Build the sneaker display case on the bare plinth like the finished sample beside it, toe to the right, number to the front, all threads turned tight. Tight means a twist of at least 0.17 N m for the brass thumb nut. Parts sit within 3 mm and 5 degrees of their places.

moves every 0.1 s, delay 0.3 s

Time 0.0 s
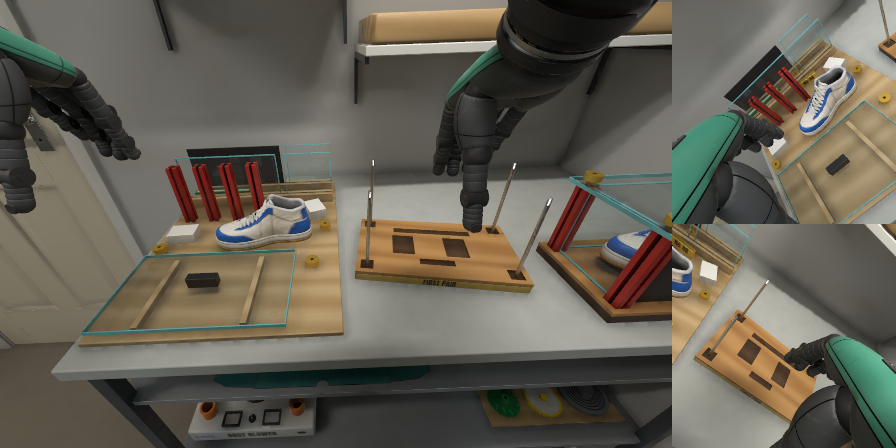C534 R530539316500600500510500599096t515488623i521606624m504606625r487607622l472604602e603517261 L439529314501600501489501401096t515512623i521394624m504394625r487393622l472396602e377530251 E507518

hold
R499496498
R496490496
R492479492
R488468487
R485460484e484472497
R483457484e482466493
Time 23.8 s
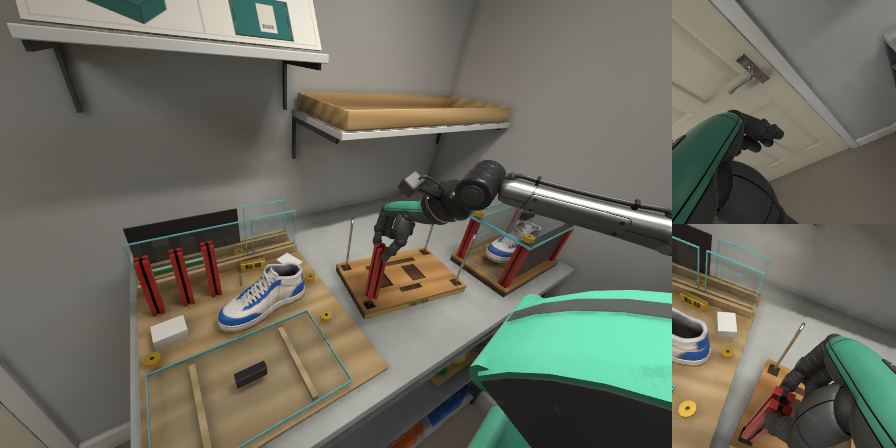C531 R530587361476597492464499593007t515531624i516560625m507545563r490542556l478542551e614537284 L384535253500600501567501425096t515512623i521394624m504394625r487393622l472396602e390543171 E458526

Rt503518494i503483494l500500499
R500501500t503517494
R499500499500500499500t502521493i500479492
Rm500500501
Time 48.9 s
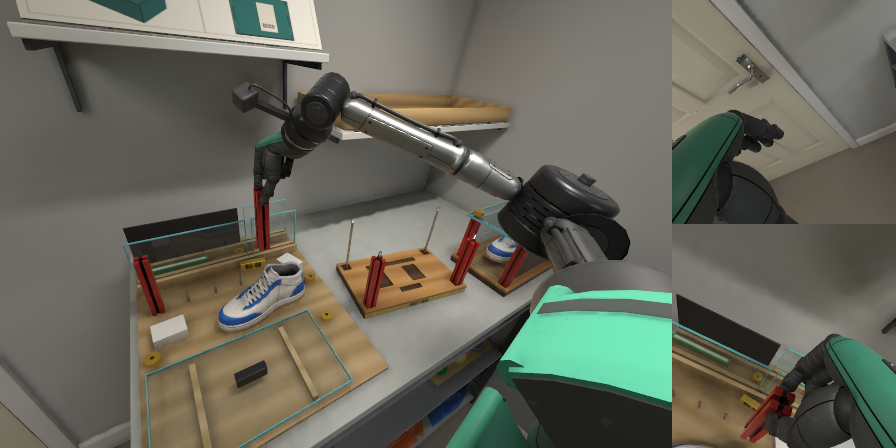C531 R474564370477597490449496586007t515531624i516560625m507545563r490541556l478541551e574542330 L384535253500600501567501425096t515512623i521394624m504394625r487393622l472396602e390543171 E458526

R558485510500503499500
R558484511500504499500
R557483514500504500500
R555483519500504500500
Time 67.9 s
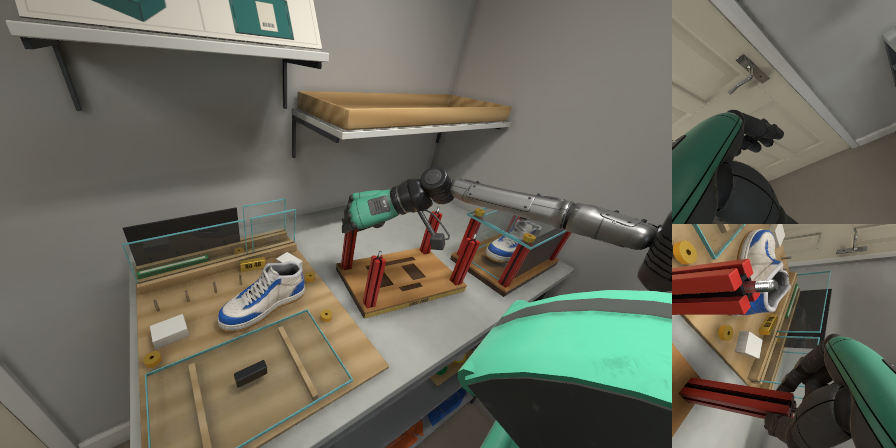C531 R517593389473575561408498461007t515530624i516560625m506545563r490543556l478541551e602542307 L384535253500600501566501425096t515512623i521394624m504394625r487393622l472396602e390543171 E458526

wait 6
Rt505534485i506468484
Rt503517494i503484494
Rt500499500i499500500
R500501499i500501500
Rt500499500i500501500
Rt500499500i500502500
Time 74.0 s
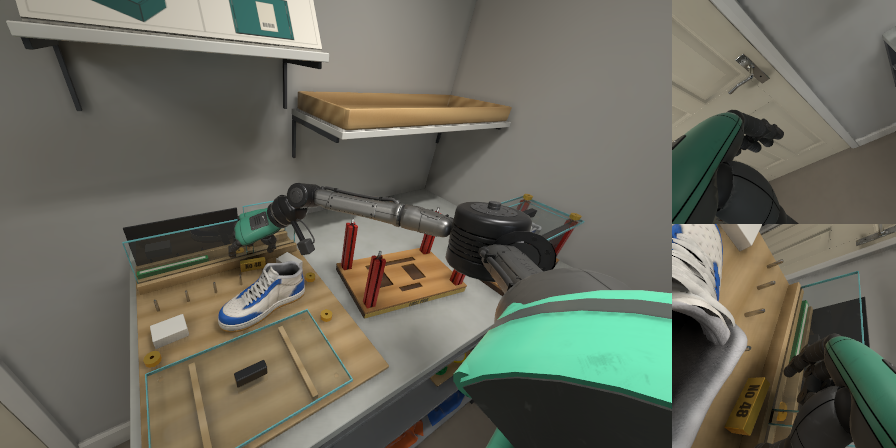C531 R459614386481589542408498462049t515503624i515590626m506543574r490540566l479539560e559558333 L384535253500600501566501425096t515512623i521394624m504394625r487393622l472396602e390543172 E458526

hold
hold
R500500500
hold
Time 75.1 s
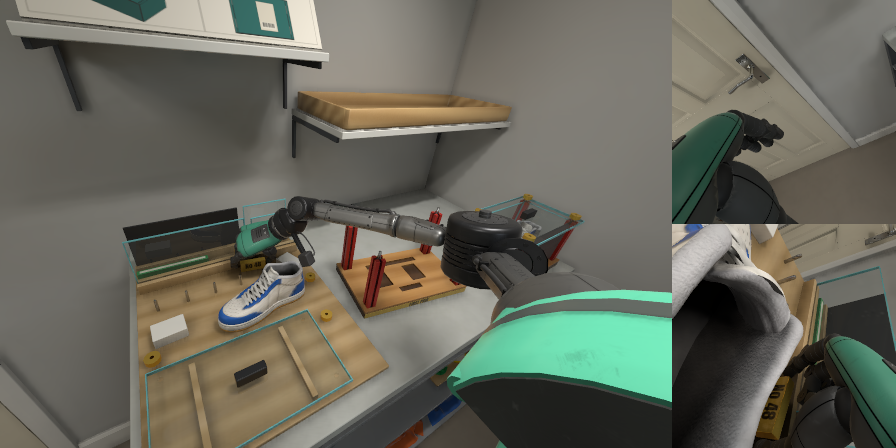C531 R459621386480589541408498461044t515507624i515588626m506543574r490540566l479539560e558561333 L384535253500600501566501425096t515512623i521394624m504394625r487393622l472396602e390543172 E458526

Rt500504500i500497500
Ri500497500
Rt500499500i500502500
Rt500502500i500498500m500500499
Rt501507500i501493500m500500497r500500498l500501498
Rt501511499i501489499r500500497l501500497
Rm500500497
R500495500t501512499i501489499m500500497r500500497l501501497
R501488499t500512499m500500497r500500497l501500497
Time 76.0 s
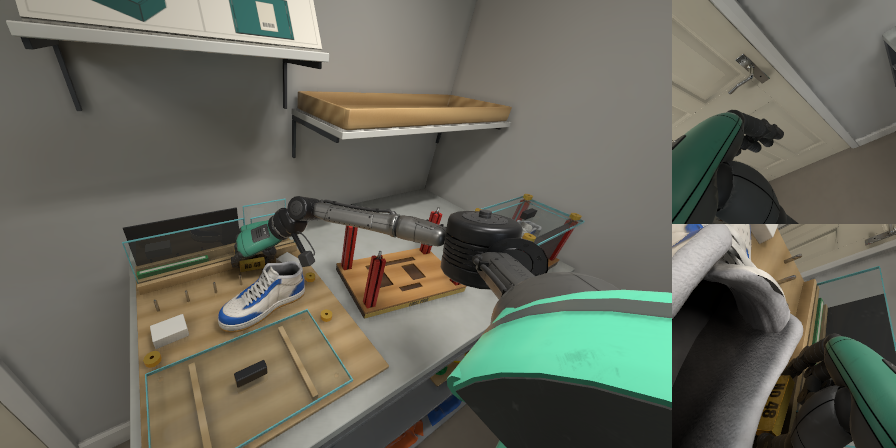C531 R459621386480589541408498461037t515512625i515583626m506543573r490540565l479539559e558561333 L384535253500600501566501425096t515512623i521394624m504394625r487393622l472396602e390543172 E458526

R504474498i501489499m500500497e509487501
R510461496m500500497r500500497l500500498e516482500
R518452494e524480497
R528452491m500500497r500501497l500500498e531481493
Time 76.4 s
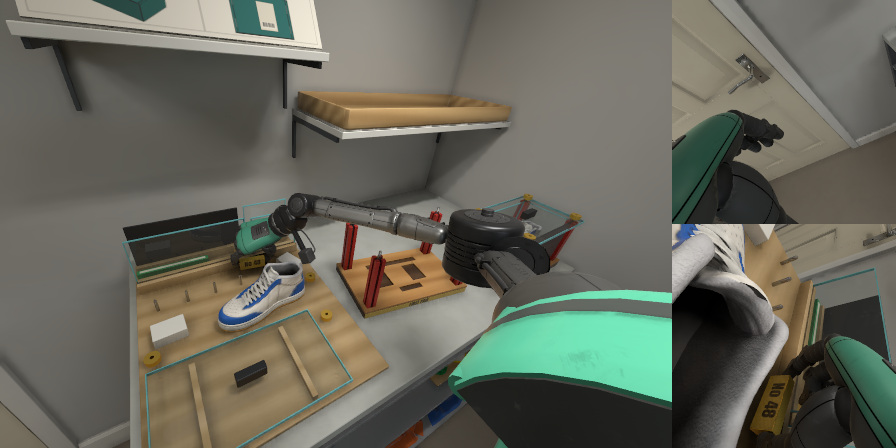C531 R459618386480589541408498461036t515513625i515583625m506543569r490540561l479540555e558560333 L384535253500600501566501425096t515512623i521394624m504394625r487393622l472396602e390543171 E458526

R537457488500500500500
R543463487m500500497l500501498
R548469487501499500500m500501498r499501498
R551474488
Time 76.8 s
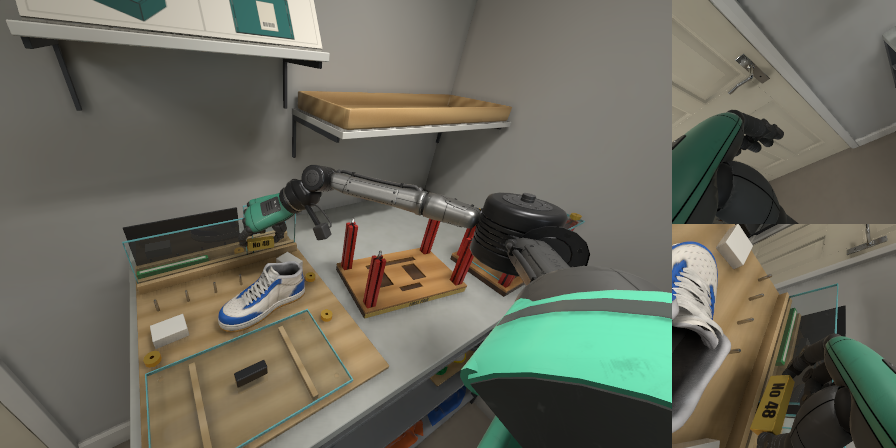C531 R467600383480589541408498461036t515513625i516583625m506544566r491540558l479540553e567553332 L384535253500600501566501425096t515512623i521394624m504394625r487393622l472396602e390543172 E458526

R554478489501500501500
R556482491m500501499r500502499l500501499
R558486494501500501500
R558489498501500501500
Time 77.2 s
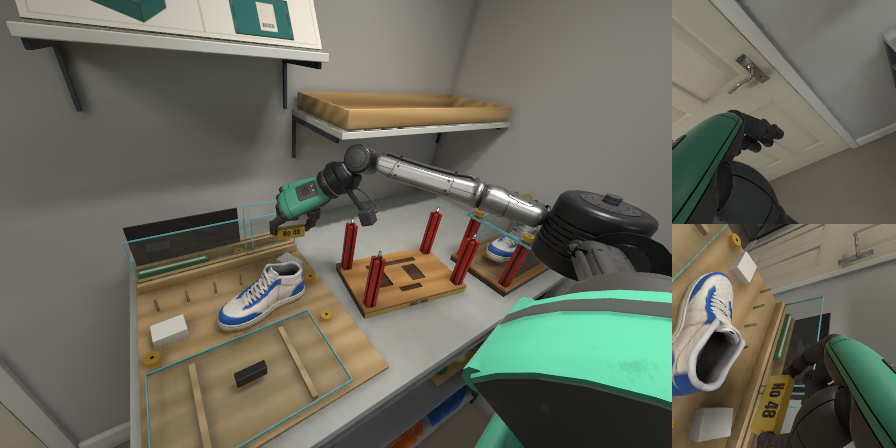C531 R486588378480588543408498461036t515513625i516583625m506544563r490541556l479541551e584547324 L384535253500600501566501425096t515512623i521394624m504394625r487393622l472396602e390543171 E458526

R558493503502500502500
R559497507503500503500e524495468
R559504508504500503500e521499469
R558512507505500504500
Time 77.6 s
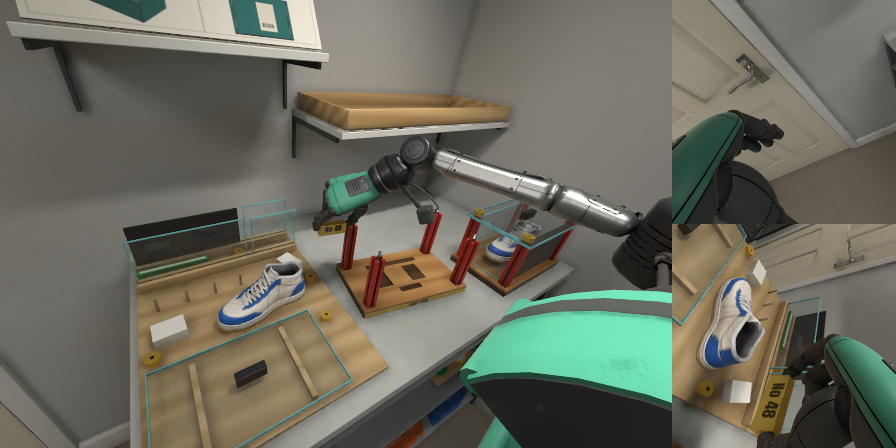C531 R508582376478587545408497461037t515513625i516583625m506545562r490543556l478542550e599542311 L384535253500600501566501425096t515512623i521394624m504394625r487393622l472396602e390543172 E458526

R555520504506501504500
R552528499505501504500t501512498i500489499
R547534494505501504500
R542539490505500504500
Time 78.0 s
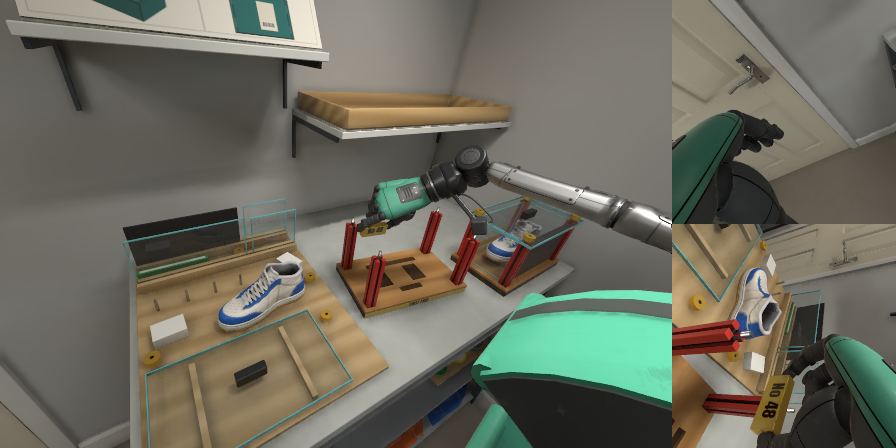C531 R531585379473582550408494461037t515513625i516583625m506545562r490543556l478542550e608541298 L384534253500600501566501425096t515512623i521394624m504394625r487393622l472396602e390543172 E458526

R537544489505500503500
R530547490504500503500e505523483
R520543492503500502500e503530486
R510532495502500502500e501529490
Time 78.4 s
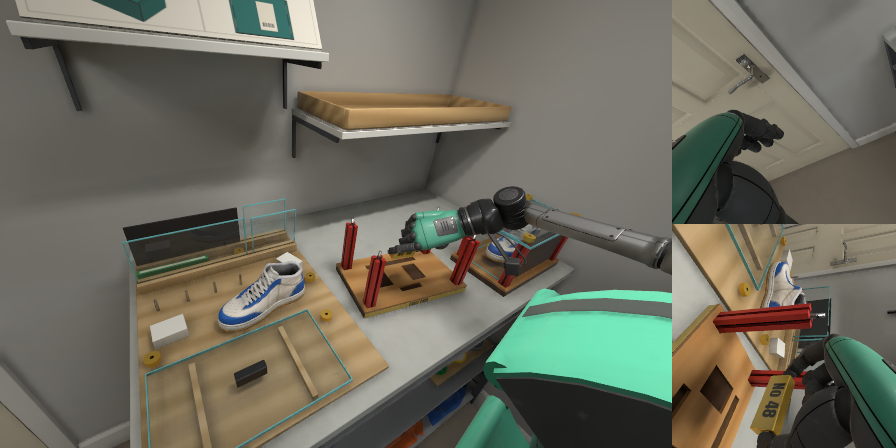C531 R550599377469577556408491461036t515513624i515583625m506545562r490543556l478542550e613543287 L384535253500600501566501425096t515512623i521394624m504394625r487393622l472396602e390543172 E458526

R504518498e500516495
R501509499
R500501500
hold
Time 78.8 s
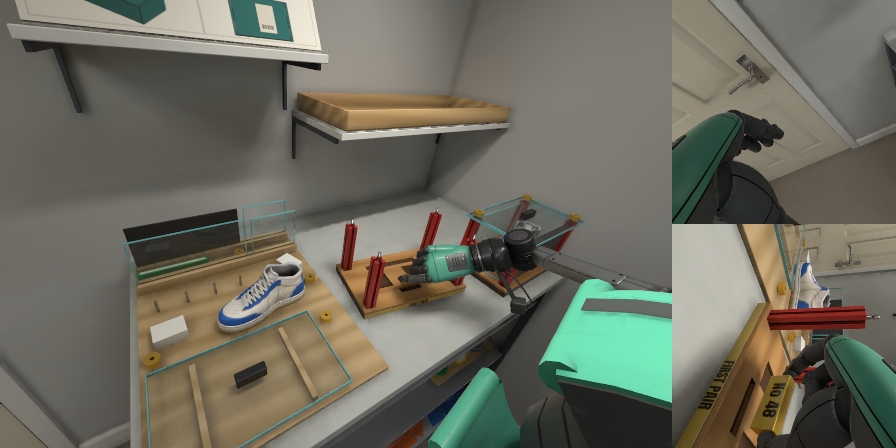C531 R556614375466573559408489461036t515513624i515583625m506545562r490543556l478542550e614553282 L384535253500600501566501425096t515512623i521394624m504394625r487393622l472396602e390543171 E458526

hold
R501499500500499499500
R502500501499498499500
R502502501498498499500
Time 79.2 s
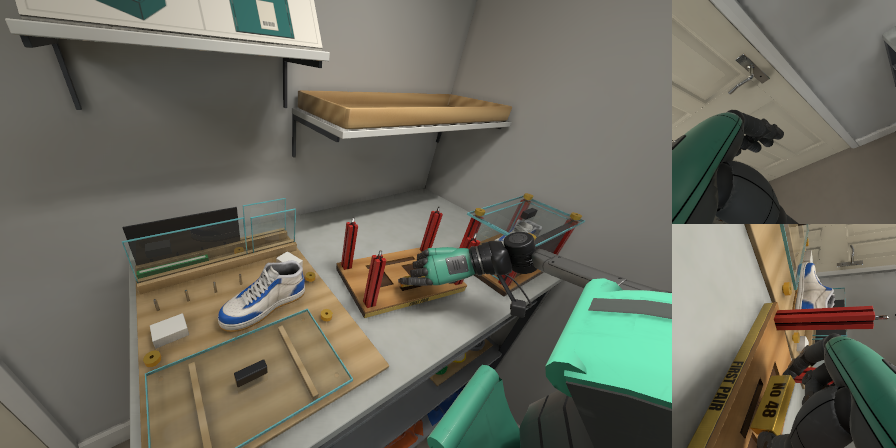C531 R557615374467573559408490461036t515513624i515583625m506545562r490543556l478542550e614554282 L384534253500600501566501425096t515512623i521394624m504394625r487393622l472396602e390543172 E458526

R501504501
R501505500499499499500
R501505500
R501503498498500499500
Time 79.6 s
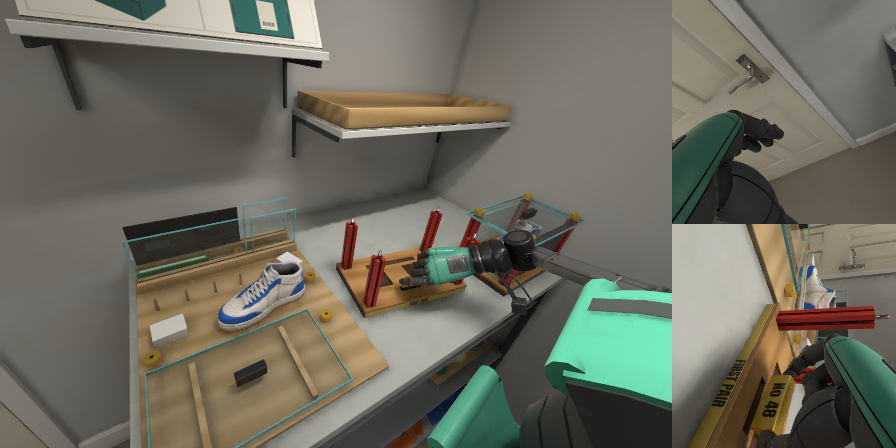C531 R558615375466575557409490459036t515513624i515583625m506545562r490543556l478542550e614554283 L384534253500600501566501425096t515512623i521394624m504394625r487393622l472396602e390543172 E458526

R500500498496500499500
R499499499492500497500
R499500502487500495500
R498500505484500494500
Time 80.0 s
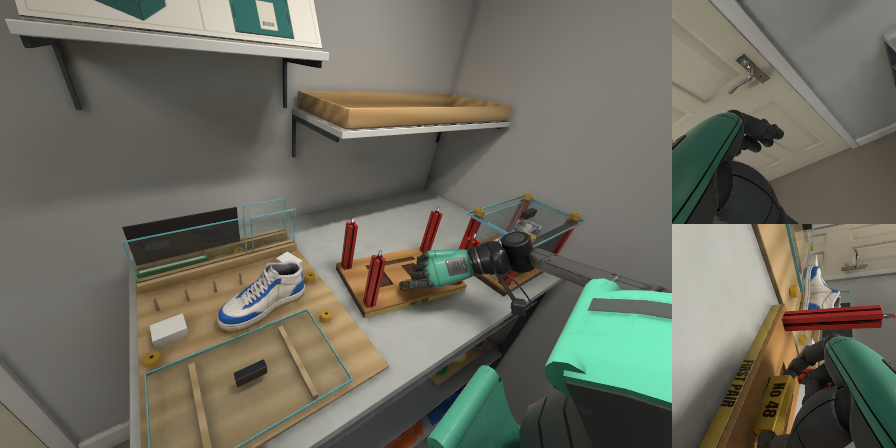C531 R558617374467576556409490459036t515513624i515583625m506545562r490543556l478542550e614554284 L384534253500600501566501425096t515512623i521394624m504394625r487393622l472396602e390543172 E458526

R498500506485500494500
R500501504490500495500
R502501502496501496500
R502500501501501496500
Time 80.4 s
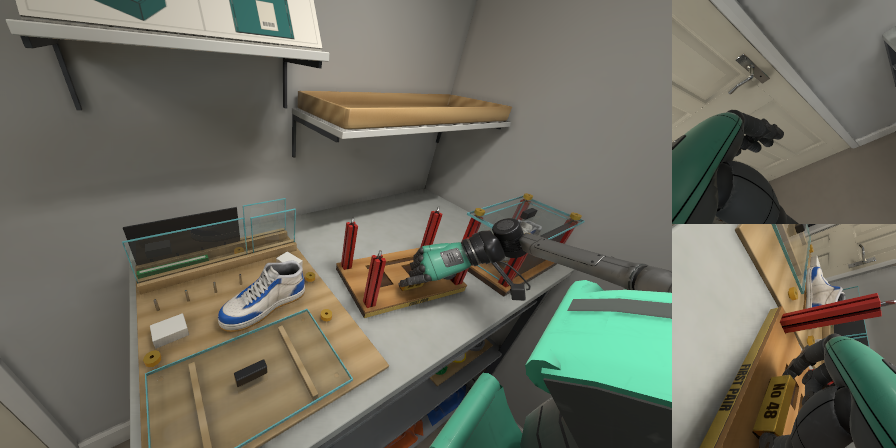C531 R558617375472587541409489460036t513513624i515583625m506545562r490543556l478542550e612550290 L384534253500600501566501425096t515512623i521394624m504394625r487393622l472396602e390543172 E458526

R501500500503500495500
R500500500502500496500
R499500500502500496500
R499500500
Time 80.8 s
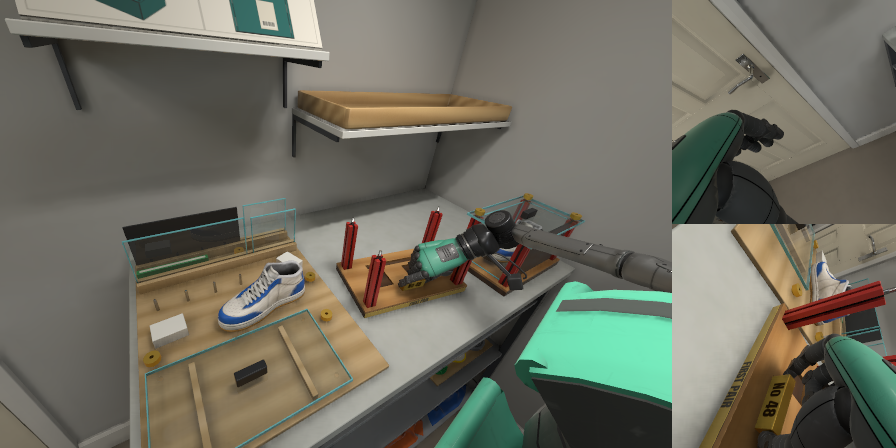C531 R558618376478590537408493462036t515514624i514584625m506545562r490543556l478542550e610549295 L384534253500600501567501425096t515512623i521394624m504394625r487393622l472396602e390543172 E458526

R500500499
hold
hold
hold
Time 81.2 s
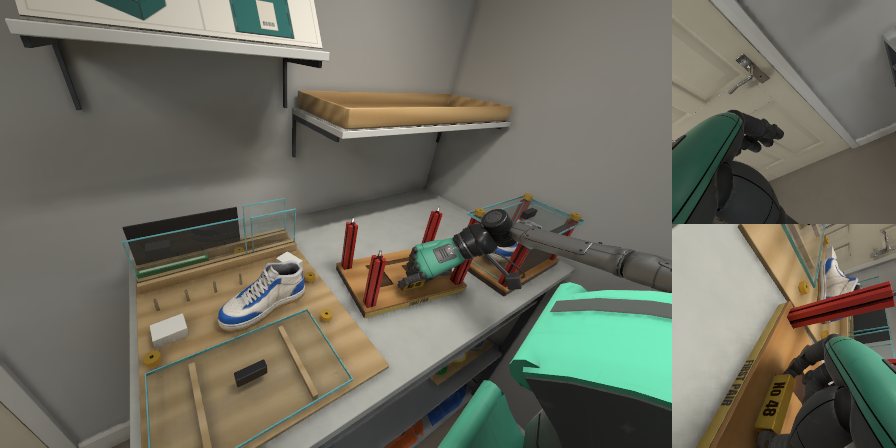C531 R558618376482590539408498461036t515514624i514584625m506545562r490543556l478542550e610548294 L384534253500600501566501425096t515512623i521394624m504394625r487393622l472396602e390543172 E458526

Rt500505500i501493500
Rt501500500i500499500
Rt500499500i500501500
Rt500499500i500502500
Rt500498500i500502500
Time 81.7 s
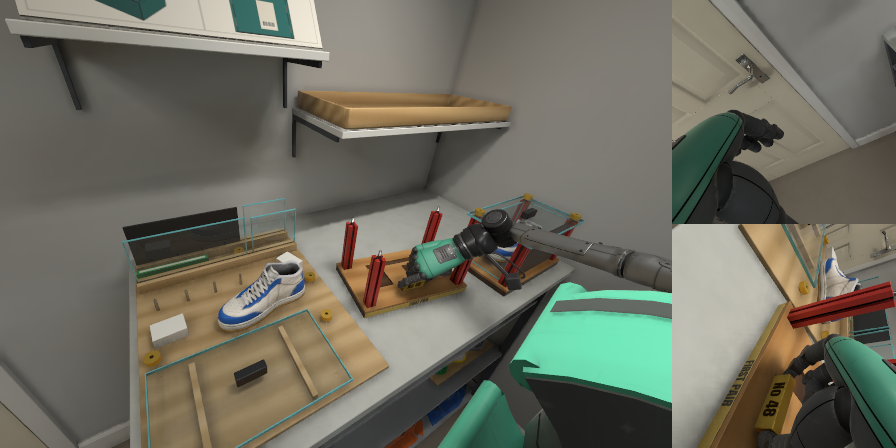C531 R558618375481590539408498461037t515513624i514584625m506545562r490543556l478542550e610548294 L384534253500600501566501425096t515512623i521394624m504394625r487393622l472396602e390543172 E458526

R500499500t500497500i500503500
Rt500492500i500506500m500499504r500499504l500499503
Ri501504500m500498507
Ri501501500m500499508r500498507l501498506
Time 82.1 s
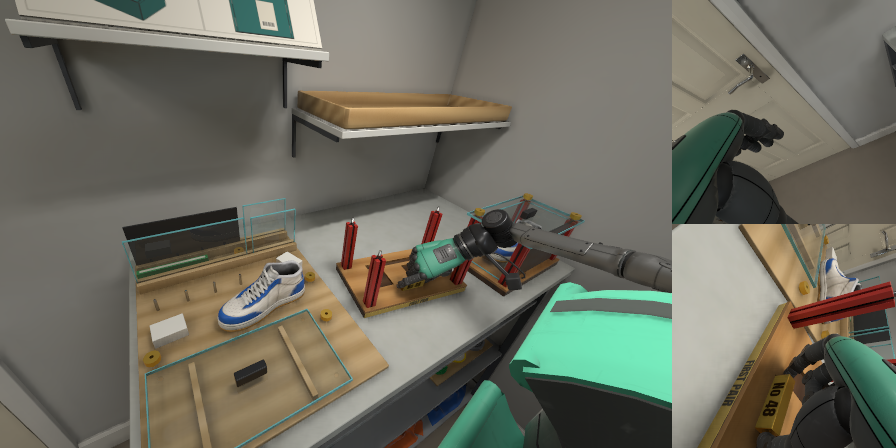C531 R558618375482590539408498461040t515512624i514587625m506545562r490543556l478542550e610548294 L384534253500600501566501425096t515512623i521394624m504394625r487393622l472396602e390543172 E458526

Rm500499507l500499503
Rm500500505r500500504
R500499500r500500502l500500502
Rr500500502
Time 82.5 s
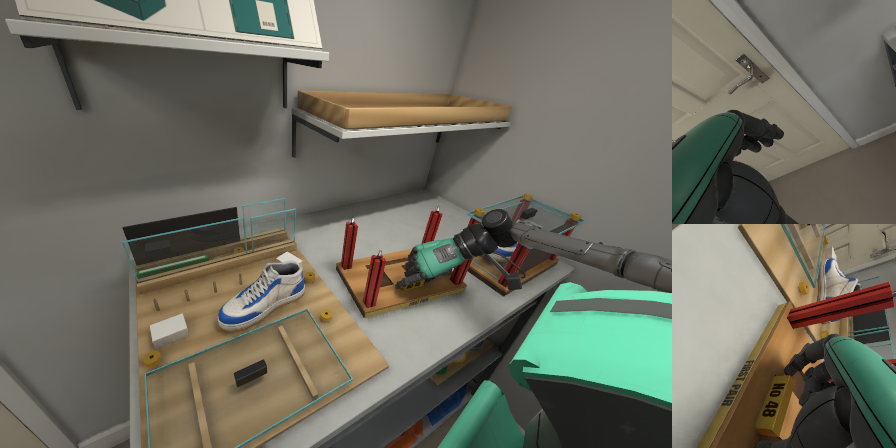C531 R558618375482590539408498461048t515504624i515591625m506543570r490541561l478540555e610548294 L384534253500600501566501425096t515512623i521394624m504394625r487393622l472396602e390543172 E458526

Rm500500501
R500496500r500500502l500500502
R500490500r500499501
R500486500
R500485500l501500501
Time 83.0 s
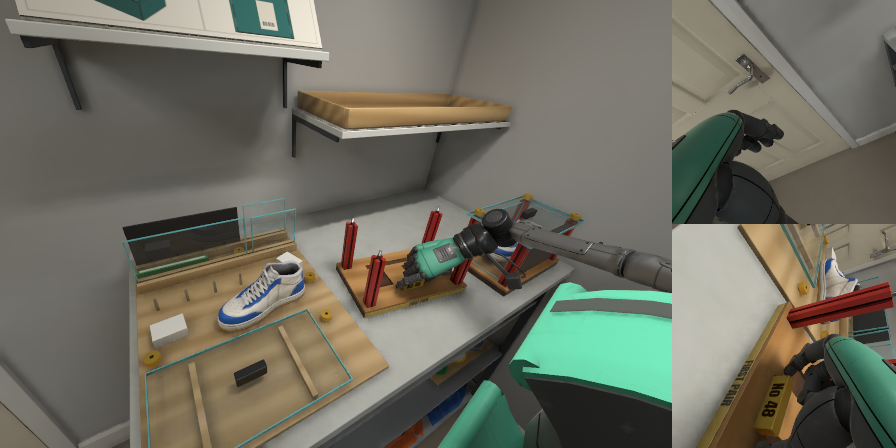C531 R558618376482590539408498461048t515504624i515590625m506543574r490541565l478540558e610548294 L384534253500600501566501425096t515512623i521394624m504394625r487393622l472396602e390543172 E458526

R501488500
R500493500
hold
hold
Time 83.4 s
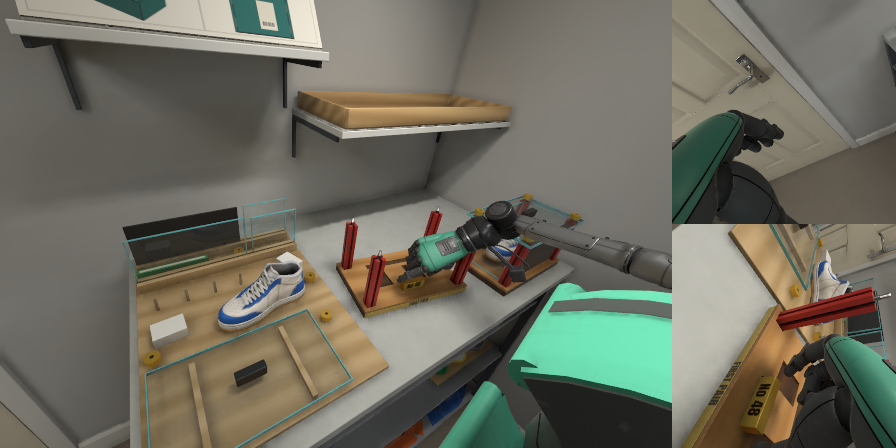C531 R558613376482590539408498461048t515504624i515590625m506543574r490540566l479539559e611547293 L384534253500600501566501425096t515512623i521394624m504394625r487393622l472396602e390543172 E458526

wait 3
Rt500498500i501502500m500500504
Rt500493501i503508501m499502521
Rt500488500i506512500m498523542
Rt500486499i506510500m499555546
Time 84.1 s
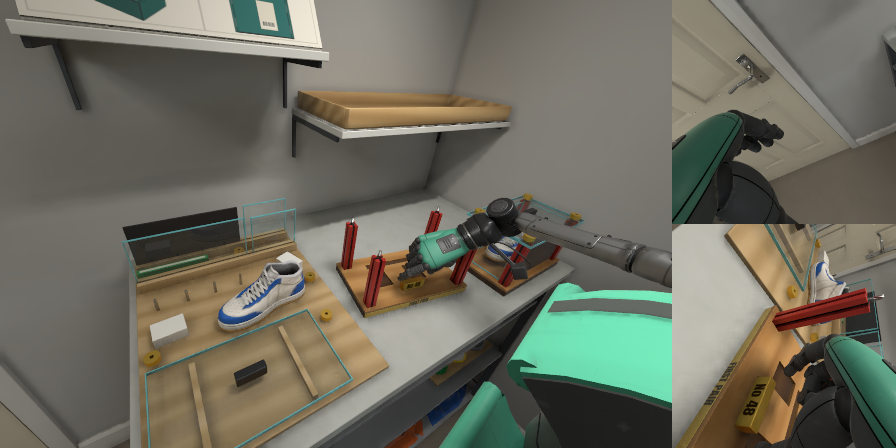C531 R558612376482590539408498461048t515504624i515590625m506543574r490540566l479539560e611547293 L384534253500600501566501425096t515512623i521394624m504394625r487393622l472396602e390543172 E458526

Ri506508498m501554530
Rm502538511
Rm501519499
Ri500501500m500509499
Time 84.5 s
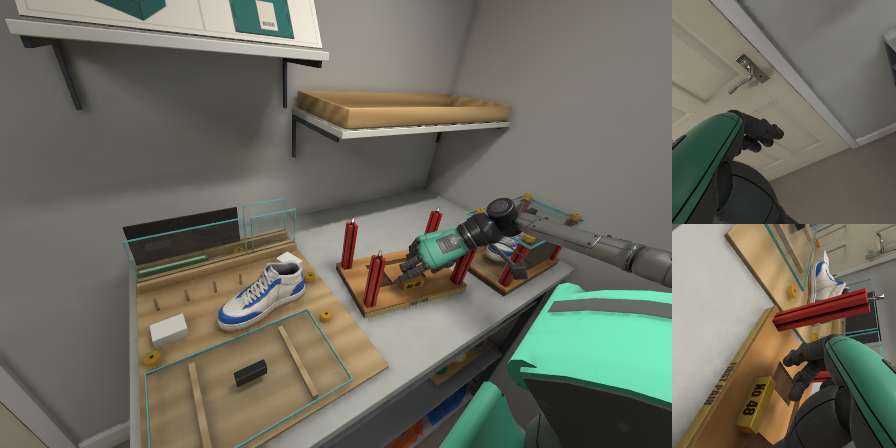C531 R558612376482590539408498461084t515491624i521602625m504576623r490540566l479539560e611547293 L384534253500600501566501425096t515512623i521394624m504394625r487393622l472396602e390543172 E458526

Rm500506499
hold
hold
R495494504499502500500t500506501i500498500m500498500
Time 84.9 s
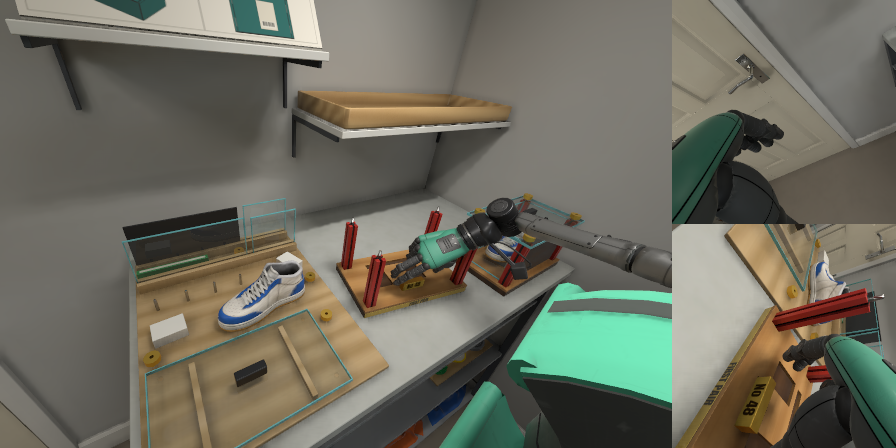C531 R558612376482590539408498461096t515488623i524606624m506605625r490540566l479539560e611547293 L384534253500600501566501425096t515512623i521394624m504394625r487393622l472396602e390543172 E458526

R487488509498504501500t500511501i500493501m500492500
R473478512498506501500t500515501i500488501m500488500
R462471512497509501500t500513500i500486501m500488500
R452467506496511501500t500512500i500488500m500488500
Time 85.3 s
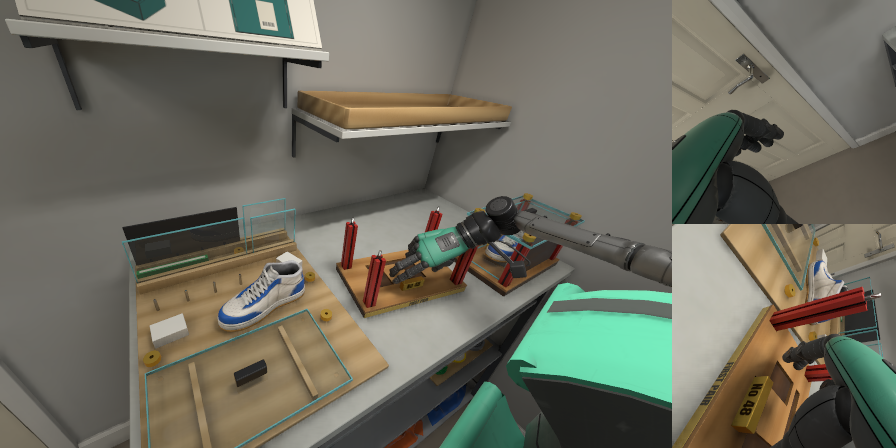C531 R556610377482590539407497463096t515491624i523604625m506605625r490540566l479539560e611547293 L384534253500600501566501425096t515512623i521394624m504394625r487393622l472396602e390543172 E458526

R448469499496513501500t500513500i500489500m500488500
R445473493496514502500t500516500i500489500m500488500
R443477490495515502500t500514500i500488500m500488500
R442481489495516502500t500510500i500488500m500488500
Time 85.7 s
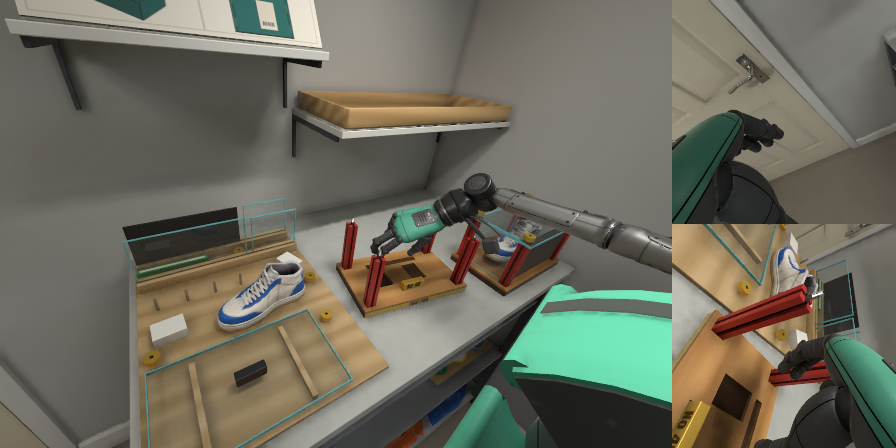C531 R541599380486592536403495475067t515507624i523588626m506590625r490540566l479539560e608545298 L384534253500600501566501425096t515512623i521394624m504394625r487393622l472396602e390543172 E458526

R440484489495517502500t500509500i500488500m500488500
R439487490494518503500t500503500i500489500m500488500
R439488492493519503500t500502499i500498499m500498499
R439489494493519503500t499500500i500498500m500499500
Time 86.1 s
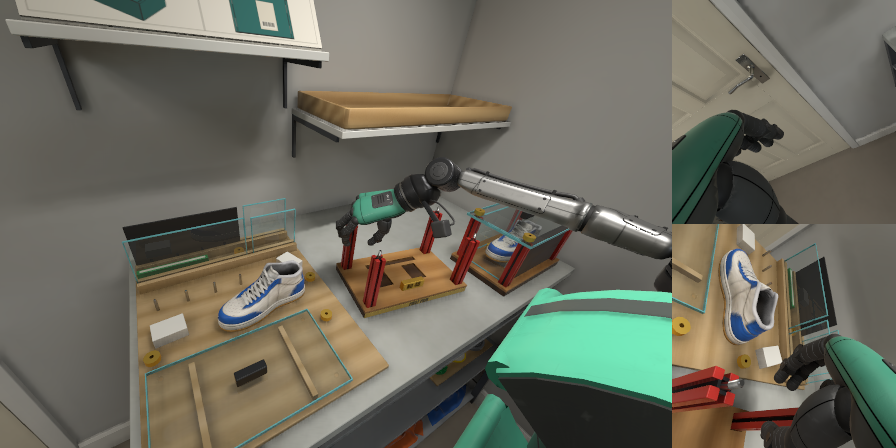C531 R519591376492594533400493496037t515523624i523574626m506575625r490540566l479539560e605543303 L384534253500600501566501425096t515512623i521394624m504394625r487393622l472396602e390543172 E458526

R439491495494519503500t499500500i500499500m500499500
R439493496494519503500t500504500i500495500m500495500r500500499l500500499e458501535
R439494497494519502500t500501500i500498500m500498500r500501500l500499500
R439494499494519502500t500502500i500499500
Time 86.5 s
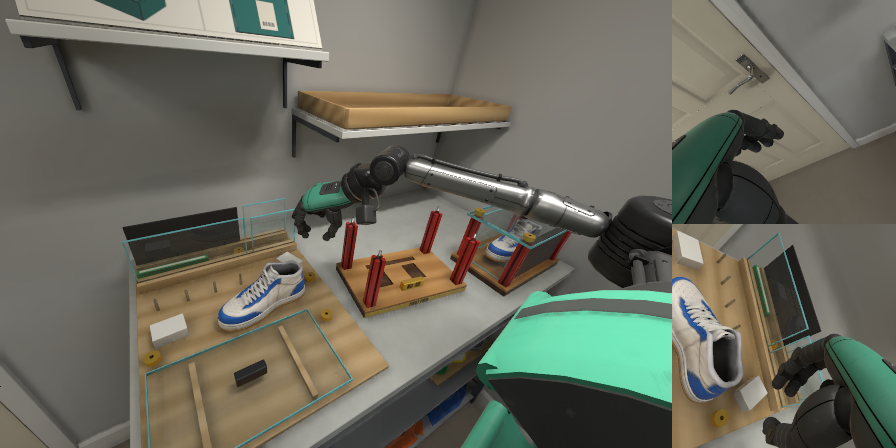C531 R494587373497597526403491522028t515526624i523568625m506569625r490540566l479539560e596544315 L384534253500600501566501425096t515512623i521394624m504394625r487393622l472396602e390543172 E458526

R439496499494520502500t500506499i500498499m500498499r500500499l500500499
R438497501494520503500t500501500i500499500m500499500r500500501l500501500
R438498502494520502500i500501500l500500501
R439499503493519502500r500500501l500500501e432496511
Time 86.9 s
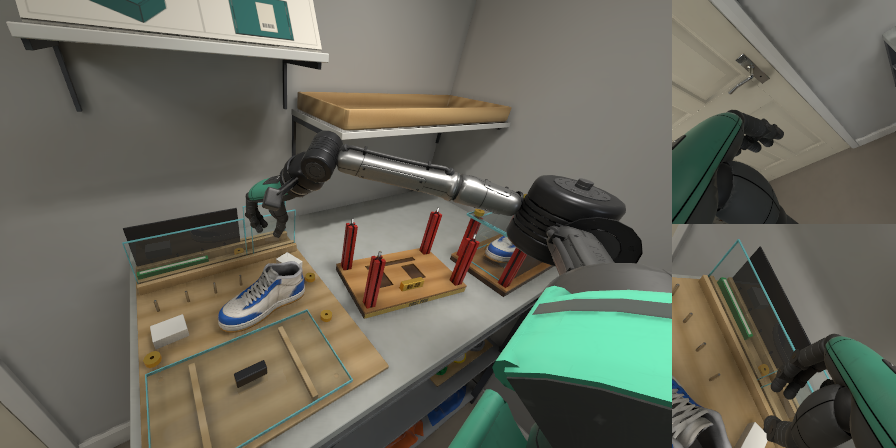C531 R470585372500598518412491547023t515528624i523565625m506566625r490541566l479539559e576545329 L384535253500600501567501425096t515512623i521394624m504394625r487393622l472396602e390543172 E458526

R440500504494519502500
R441501505494519502500
R445503504494518502500
R457503504496514502500
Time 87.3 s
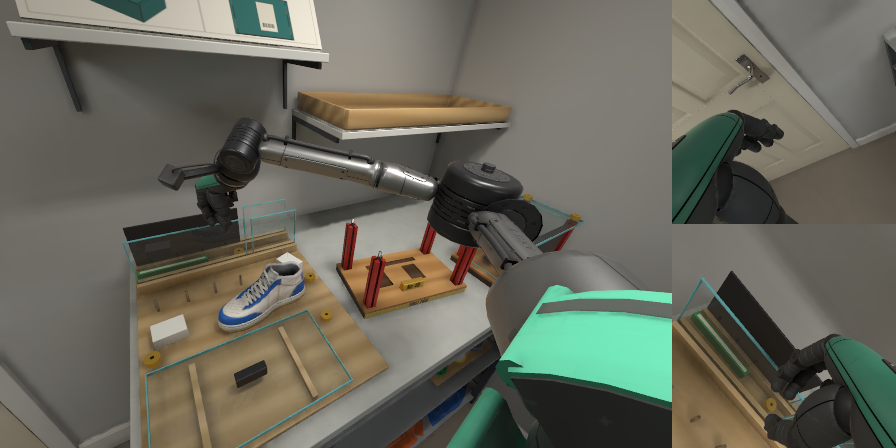C531 R445584372500600509428494569022t515529624i523565625m506565625r490540566l479539560e550544336 L384535253500600501567501425096t515512623i521394624m504394625r487393622l472396602e390543171 E458526

R472504504498510501500
R488503503
hold
R501500501
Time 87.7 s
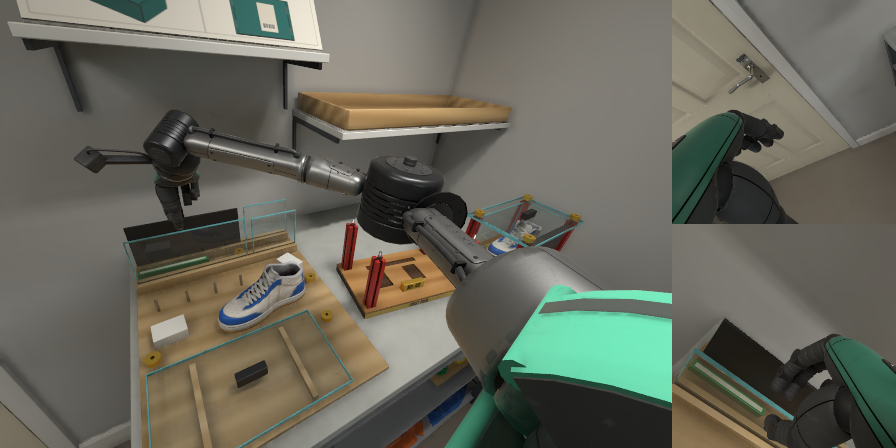C531 R425585373499600502444498583022t515529624i523566625m506565625r490540566l478539560e525544334 L384535253500600501567501425096t515512623i521394624m504394625r487393622l472396602e390543171 E458526

hold
hold
R503503503
R507506506
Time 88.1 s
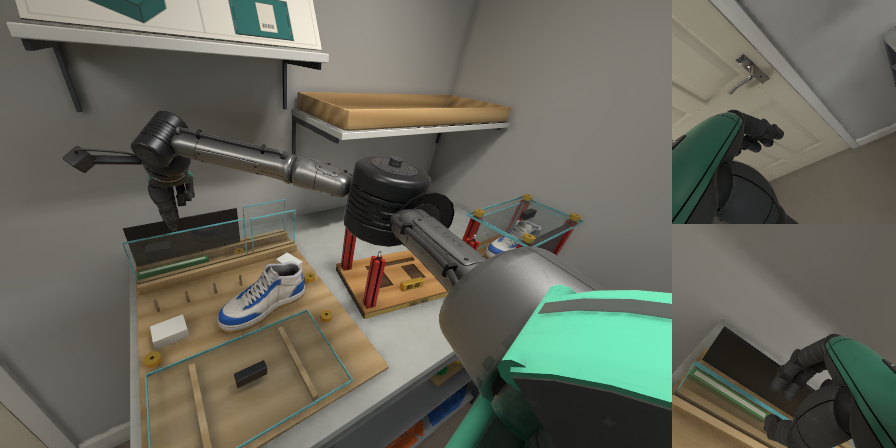C531 R423586373499600502447498585022t515529624i523566625m506565625r490540566l478539560e520544332 L384535253500600501566501425096t515512623i521394624m504394625r487393622l472396602e390543171 E458526

R512512511499500501500
R514516514
R512519512
R506519506e504504502
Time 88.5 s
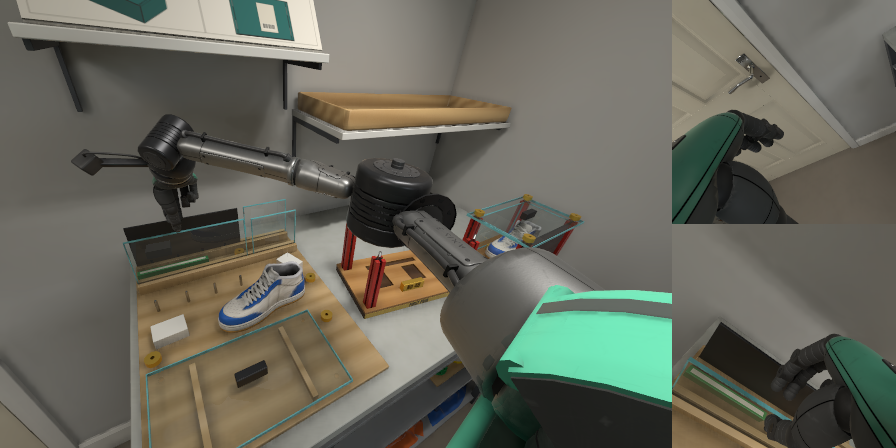C531 R424587375499600502447498585022t515529624i523566625m506565625r490540566l478539560e521545333 L384535253500600501567501425096t515512623i521394624m504394625r487393622l472396602e390543172 E458526

R502516501
R501511500500501500500
R500505500
hold
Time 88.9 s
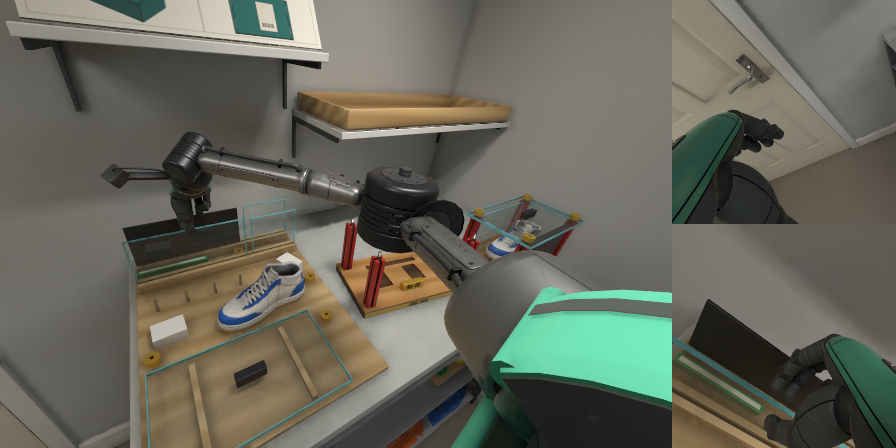C531 R428595379499600501447499585022t515529624i523566625m506565625r490540566l478539560e524547333 L384535253500600501567501425096t515512623i521394624m504394625r487393622l472396602e390543171 E458526

hold
hold
Rt500505500i500496500m500495500
hold
Ri500495500
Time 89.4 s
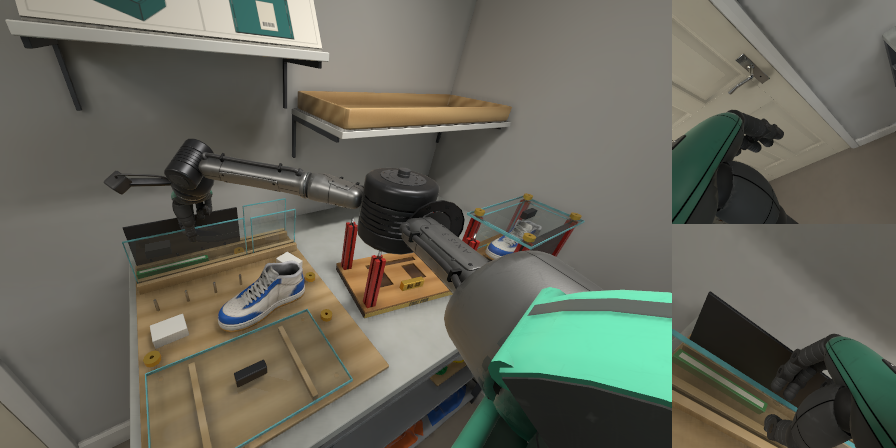C531 R428597379498600501447498585022t515529624i523566625m506565625r490540566l478539560e525548333 L384534253500600501566501425096t515512623i521394624m504394625r487393622l472396602e390543172 E458526

Rt500504500i500495500m500495500
Rt500504500i500495500m500495500
Ri500495500
Rt500504500i500495500m500495500
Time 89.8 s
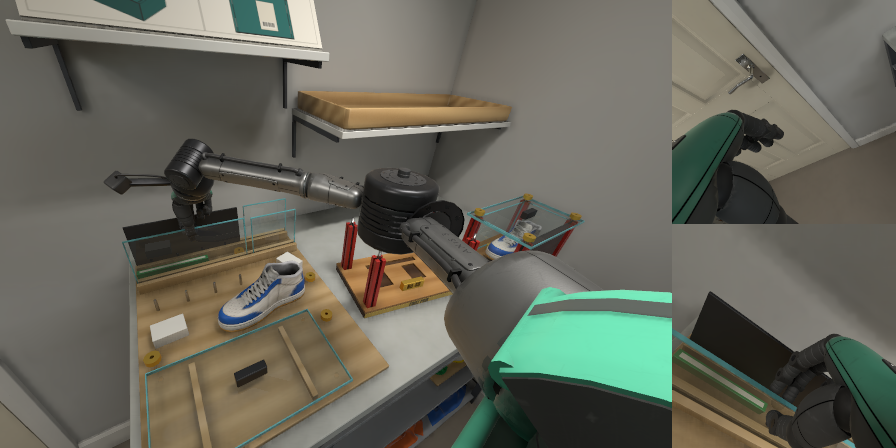C531 R428597379498600501447498585013t515533624i523561625m506561625r490540566l478539560e525548333 L384534253500600501566501425096t515512623i521394624m504394625r487393622l472396602e390543172 E458526

Rt500504500i500495500m500495500
Rt500501500i500495500m500495500
Rt500503499i500499499m500499499
Rt501507497i499498498m500498498r500500498l500500498
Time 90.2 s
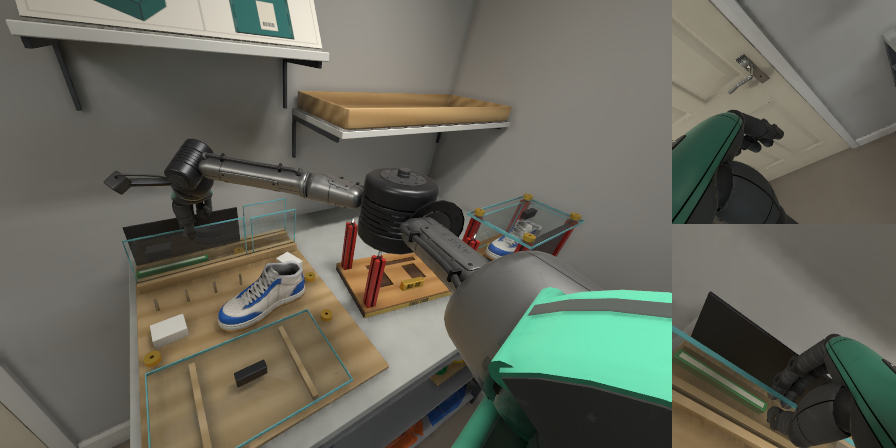C531 R428597379498600501447498585003t515537624i524555626m506555625r490540566l478539560e525548333 L384534253500600501566501425096t515512623i521394624m504394625r487393622l472396602e390543172 E458526

Rt501513495i499497498m500497497r500500497l501500497
Rt501511496
Ri499496499m500496498r500500497l501501497
R500495500r500500497
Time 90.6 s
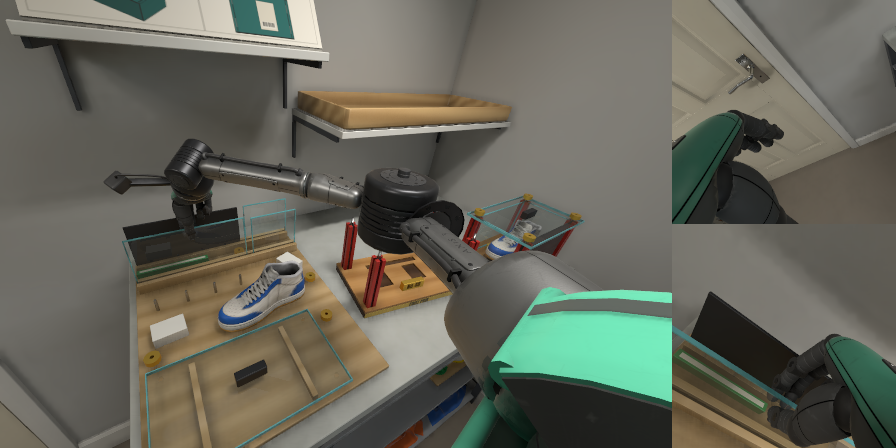C531 R428597379498600501447499585001t515538624i524554625m506554625r490540565l478539559e525548333 L384534253500600501566501425096t515512623i521394624m504394625r487393622l472396602e390543172 E458526

R500488500i499495498l500500498
R501479499m499495498r500500497l500500498
R503472496500501500500l500500498
R510469489501503499500
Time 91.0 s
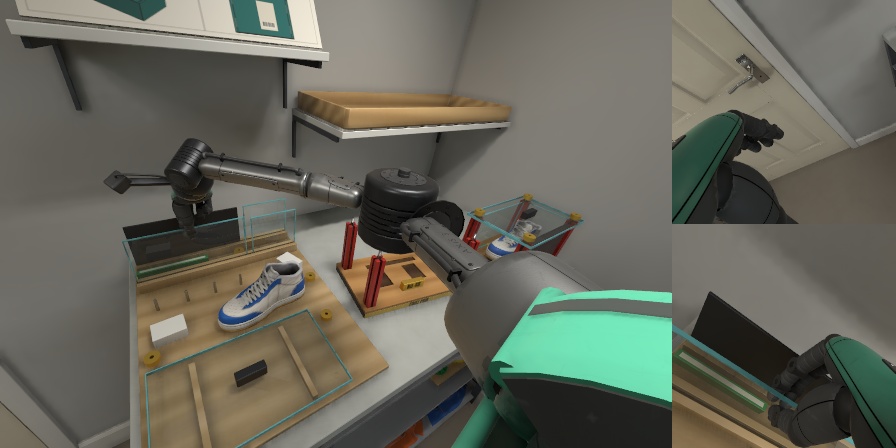C531 R428596379498600501447499585000t515539624i523554625m507554625r490540562l479540555e525548333 L384534253500600501566501425096t515512623i521394624m504394625r487393622l472396602e390543172 E458526

R520469480501504499500r500501497l500501498
R532470476500504499500
R541470477500504499500e540487505
R547470482500504499500e543487503
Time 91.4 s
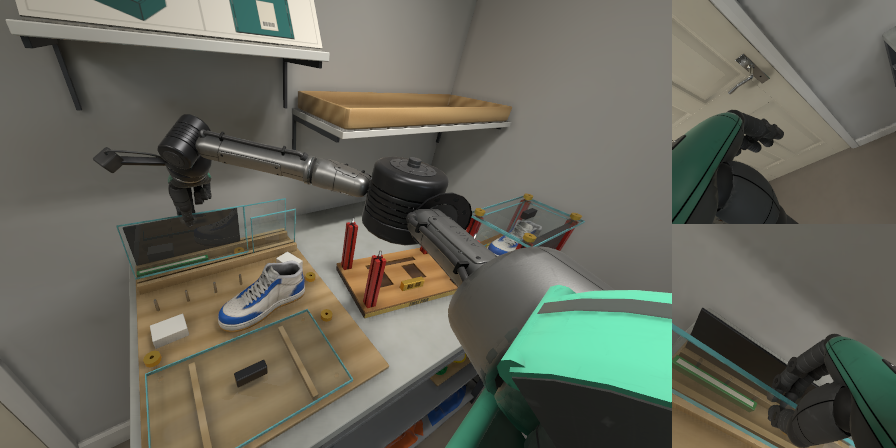C531 R431586376499600502449498586000t515539624i524553625m506553625r491540559l479540553e526544334 L384535253500600501566501425096t515512623i521394624m504394625r487393622l472396602e390543172 E458526

R550471488r499501499l500501499e545488500
R552473494499502499500
R553474498
R555478501499502499500
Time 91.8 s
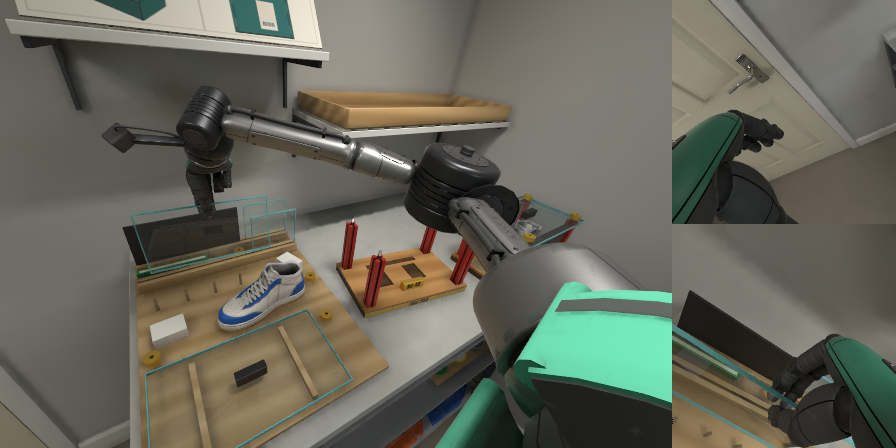C531 R447574368500600503454497589000t515539624i524553625m506553625r491541557l479541552e541540336 L384534253500600501566501425096t515512623i521394624m504394625r487393622l472396602e390543172 E458526

R555479503r500501499
R556480504500501499500
R557481505500501499500
R557482505
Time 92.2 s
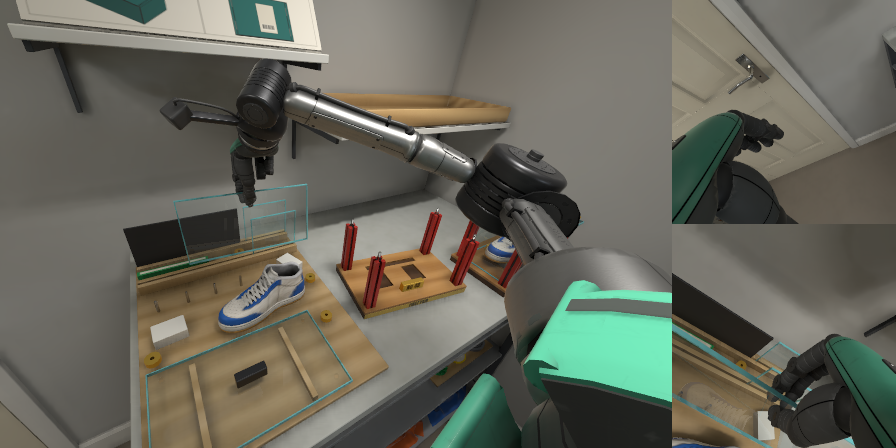C531 R468565368500600503456498590000t515539624i524553625m506553625r490542556l478542551e559538334 L384535253500600501566501425096t515512623i521394624m504394625r487393622l472396602e390543171 E458526

R556484505499501499500
R556485505
R556485505500501500500
R557487505500501500500
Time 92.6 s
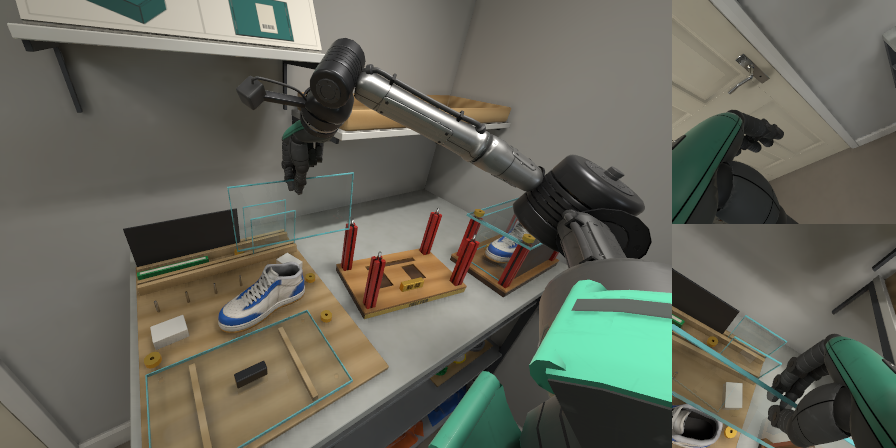C531 R490558370501600503457498590000t515539624i524553625m506553625r490543556l478542551e577539328 L384535253500600501566501425096t515512623i521394624m504394625r487393622l472396602e390543171 E458526

R558488504500502499500
R558489503
R557491502e525509474
R557493502500501500500e523512472
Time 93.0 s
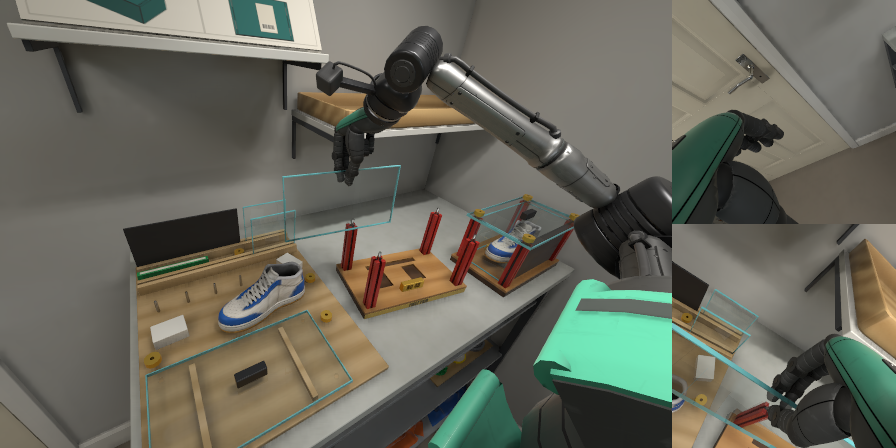C531 R513553372501600503458498591000t515539624i524553625m506553625r490543556l478542551e592540318 L384535253500600501566501425096t515512623i521394624m504394625r487393622l472396602e390543171 E458526

R558495501e520514473
R557499500500502500500e519510470
R554505499e518510469
R544510498500502499500e514509473
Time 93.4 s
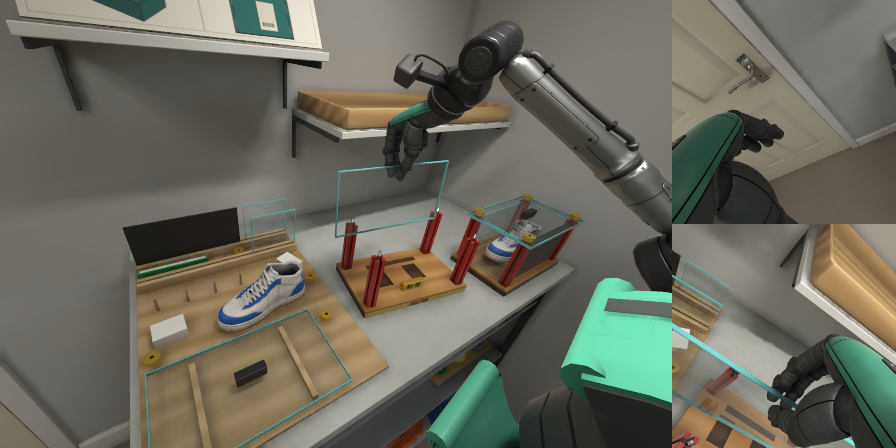C531 R536549373501600503460498592000t515539624i524553625m506553625r490543556l478542551e603543307 L384535253500600501567501425096t515512623i521394624m504394625r487393622l472396602e390543171 E458526

R528513498
R513512499
R504506500
hold
